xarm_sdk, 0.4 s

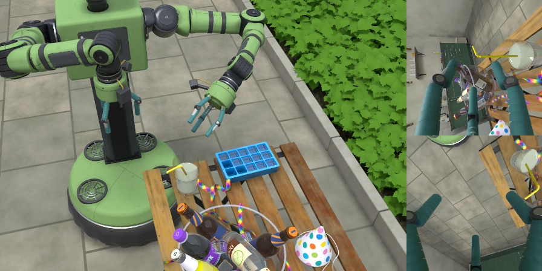R 476 -7 1010, 0 0 -100, 0 100 0, 102. L 503 219 944, 57 -73 -38, -65 -11 -76, 60. Camera 1401 -22 1862, -67 19 -72, 26 97 2
right.set_servo_cartesian([476.4, -6.5, 1009.7, 179.9, 0.0, 179.9])
right.set_gripper_position(850)
left.set_servo_cartesian([502.5, 219.3, 943.9, -116.9, -32.0, -126.7])
left.set_gripper_position(498)

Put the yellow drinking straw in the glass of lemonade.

right.set_servo_cartesian([476.4, -6.3, 1009.6, 180.0, 0.0, 179.9])
left.set_servo_cartesian([496.7, 227.0, 958.6, -116.9, -32.1, -127.0])
